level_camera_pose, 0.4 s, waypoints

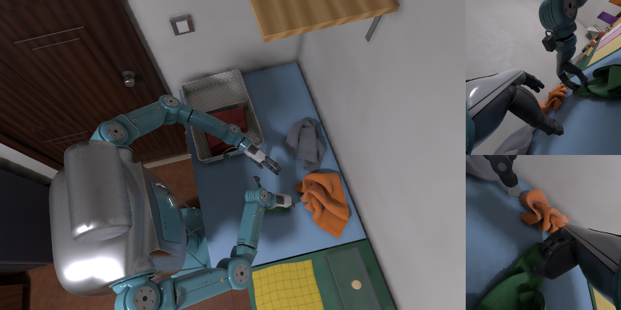R 119 1220 253, 0 100 0, 100 0 -3, 34, tips 15 22 124, 21 71 125, 4 71 125. L 71 1157 393, 52 77 -37, -62 64 46, 90, tips 15 6 124, 21 -99 126, 4 -99 125. Base. Camera 2044, -7 93 37, 100 7 0
R530805313500600500600500497034t500500500i500500500m500500500 L518789348552577463438564546090t500500500i500500500m500500500 B500500500

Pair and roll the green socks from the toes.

R530806313500600500600500497034i500499500
